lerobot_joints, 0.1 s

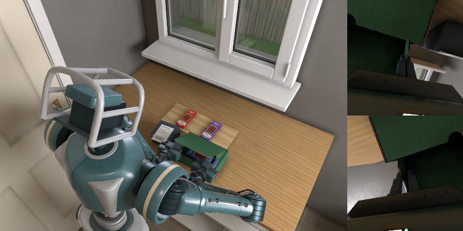R joints 52 44 -111 115 -36 -82 120, 454 -171 899, 97 -1 -26, 3 100 8, 16. L joints 58 13 -117 101 -20 -100 120, 453 23 900, 97 5 -25, -7 100 -6, 2. Torso joints 472. Base. Camera -254 -514 2021, 54 43 -72, 59 -81 -5
{"right_j1.pos": 52.2, "right_j2.pos": 44.3, "right_j3.pos": -111.0, "right_j4.pos": 114.8, "right_j5.pos": -36.5, "right_j6.pos": -82.3, "right_j7.pos": 119.5, "right_grip.pos": 15, "left_j1.pos": 58.1, "left_j2.pos": 12.9, "left_j3.pos": -116.8, "left_j4.pos": 101.3, "left_j5.pos": -20.1, "left_j6.pos": -99.9, "left_j7.pos": 120.0, "left_grip.pos": 2, "t1.pos": 472.0, "forward.pos": 0.0, "left.pos": 0.0, "turn_left.pos": 0.0}

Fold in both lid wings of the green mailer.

{"right_j1.pos": 51.8, "right_j2.pos": 45.0, "right_j3.pos": -111.1, "right_j4.pos": 116.2, "right_j5.pos": -36.9, "right_j6.pos": -83.0, "right_j7.pos": 118.9, "right_grip.pos": 14, "left_j1.pos": 58.1, "left_j2.pos": 12.8, "left_j3.pos": -116.9, "left_j4.pos": 101.3, "left_j5.pos": -20.2, "left_j6.pos": -99.8, "left_j7.pos": 119.9, "left_grip.pos": 0, "t1.pos": 472.0, "forward.pos": 0.1, "left.pos": -0.2, "turn_left.pos": 0.0}
